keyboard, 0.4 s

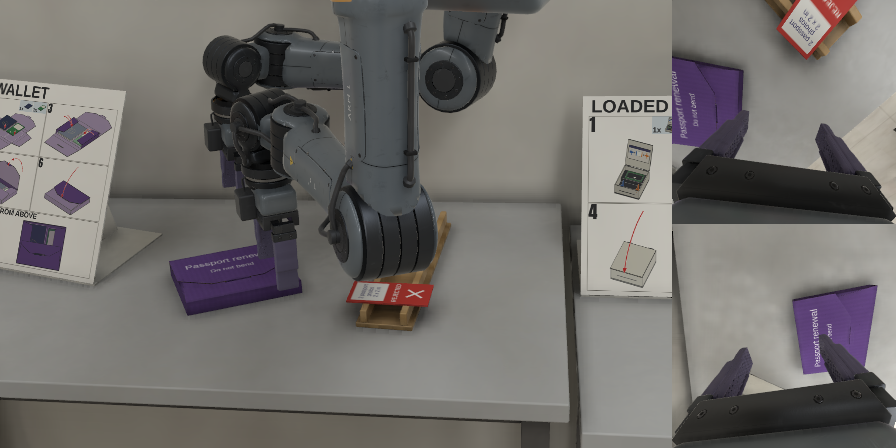R -191 677 1599, -5 100 2, 30 3 -95, 94. L -121 687 1363, 1 100 -1, 30 -1 -95, 94. Base. Camera 1585, -2 42 91, 100 6 0

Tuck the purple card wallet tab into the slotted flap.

esc
